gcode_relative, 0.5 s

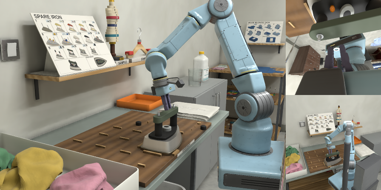R 395 24 200, -26 8 -96, -28 -96 -1, 15. Base. Camera 223 1192 513, 22 -95 -22, -97 -23 0

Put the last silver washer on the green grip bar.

G91 G1 X-5.4 Y-108.0 Z2.0 A0.0 B0.0 C0.0 S10.3
